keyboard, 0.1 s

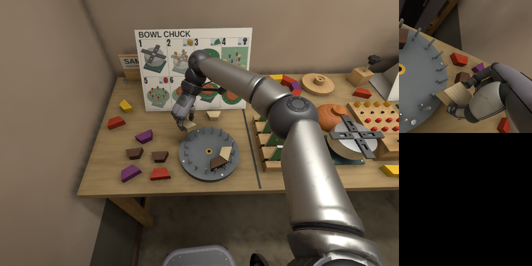R -45 496 387, 1 100 1, -61 1 -79, 17, tips 14 17 104, 13 56 105, 6 38 53, -8 36 47. Base. Head -6 54. Camera 1446, 0 81 58, 100 0 0

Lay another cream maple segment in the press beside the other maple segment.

> x15 B -1 2 -1.2
